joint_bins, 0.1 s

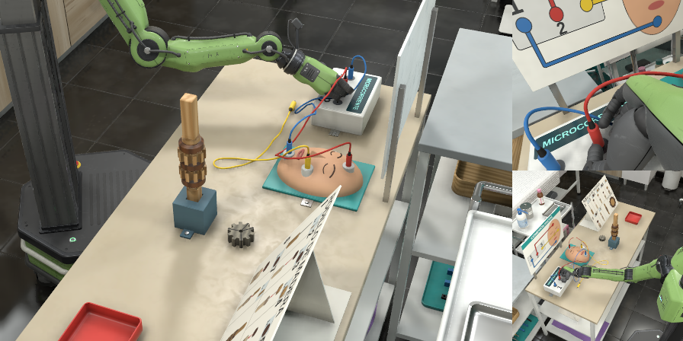R joints 22 24 73 -39 88, 682 -394 70, 72 27 -64, 38 -92 3, 13, tips 17 27 107, 17 66 108, 7 43 74, -11 40 68. Torso joints 710. Base. Camera 184 -1967 1155, 13 76 -64, 99 -17 0

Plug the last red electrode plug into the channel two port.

128 128 128 127 128 33 128 128 128 128 128 128 128 128 128 128 128 128 128 128 128 128
